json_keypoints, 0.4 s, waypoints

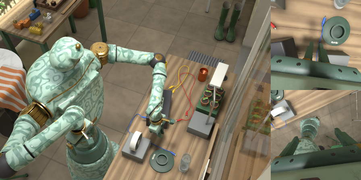R 300 -198 405, 0 -1 -100, 0 -100 1, 110. L 494 164 119, 25 2 -97, 6 -100 0, 16. Base. Camera 821 -502 1511, -36 48 -80, 82 57 -2
{"right": {"points": [299.9, -197.3, 524.7, 300.1, -132.9, 404.3, 300.1, -262.9, 405.0]}, "left": {"points": [463.9, 162.2, 234.8, 494.9, 146.1, 118.6, 492.8, 182.1, 118.6]}, "base": [0.0, 0.0, 0.000]}

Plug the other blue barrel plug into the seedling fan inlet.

{"right": {"points": [299.9, -197.4, 524.6, 300.0, -132.9, 404.3, 300.1, -262.9, 404.9]}, "left": {"points": [572.3, 152.7, 162.1, 620.5, 133.1, 52.5, 622.3, 169.1, 52.7]}, "base": [0.2, 0.1, 0.000]}
